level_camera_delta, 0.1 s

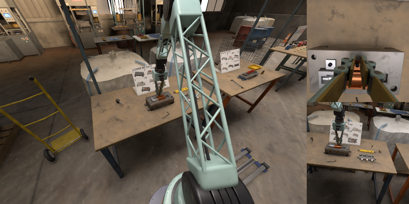R 55 664 881, 0 100 0, 95 0 33, 14. Base. Camera 775, 0 67 75, 100 0 0

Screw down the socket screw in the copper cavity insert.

R496500498500457500500
